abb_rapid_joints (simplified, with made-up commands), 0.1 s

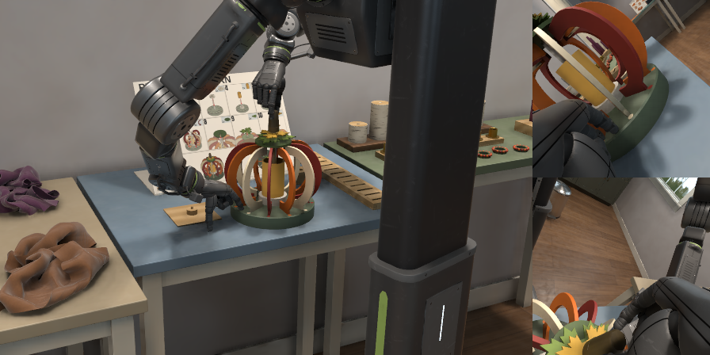R joints 85 32 -114 109 111 -41 -61, 352 -18 1051, -1 0 -100, -50 87 0, 16, tips 12 19 105, 14 58 106, 6 37 60, -8 35 53, -18 33 48. L joints 24 38 -69 71 120 -42 -108, 356 121 824, 0 -28 -96, 2 96 -28, 56, tips 12 7 104, 13 -86 104, 5 -36 62, -8 -33 56, -18 -33 50. Torso joints 929. Base. Camera -823 1020 1472, 71 -61 -35, -65 -76 1
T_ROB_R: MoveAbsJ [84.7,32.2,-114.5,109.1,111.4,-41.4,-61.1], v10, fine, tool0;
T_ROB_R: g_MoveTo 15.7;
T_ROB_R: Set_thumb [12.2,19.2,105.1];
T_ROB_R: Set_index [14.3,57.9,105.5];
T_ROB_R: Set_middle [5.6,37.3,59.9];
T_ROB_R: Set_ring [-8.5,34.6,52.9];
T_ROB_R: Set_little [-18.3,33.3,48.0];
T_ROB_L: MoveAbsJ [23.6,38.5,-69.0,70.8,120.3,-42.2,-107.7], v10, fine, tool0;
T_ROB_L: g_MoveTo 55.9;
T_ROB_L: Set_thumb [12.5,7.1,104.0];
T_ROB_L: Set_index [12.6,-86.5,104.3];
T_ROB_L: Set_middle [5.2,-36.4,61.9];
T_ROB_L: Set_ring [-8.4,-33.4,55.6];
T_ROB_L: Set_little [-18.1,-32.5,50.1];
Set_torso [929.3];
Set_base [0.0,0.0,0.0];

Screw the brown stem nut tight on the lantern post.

T_ROB_R: MoveAbsJ [84.7,32.2,-114.4,108.9,111.6,-41.5,-61.2], v10, fine, tool0;
T_ROB_R: g_MoveTo 8.4;
T_ROB_R: Set_thumb [-1.2,25.4,105.1];
T_ROB_R: Set_index [27.1,52.7,105.5];
T_ROB_R: Set_middle [5.6,37.3,59.7];
T_ROB_R: Set_ring [-8.5,34.5,52.6];
T_ROB_R: Set_little [-17.5,33.4,47.3];
T_ROB_L: MoveAbsJ [24.0,38.0,-70.0,70.1,119.0,-41.3,-106.6], v40, fine, tool0;
T_ROB_L: g_MoveTo 40.9;
T_ROB_L: Set_thumb [11.9,6.4,104.2];
T_ROB_L: Set_index [13.6,-71.7,107.3];
T_ROB_L: Set_middle [5.2,-37.0,61.5];
T_ROB_L: Set_ring [-8.4,-33.4,55.7];
T_ROB_L: Set_little [-17.9,-32.6,50.1];
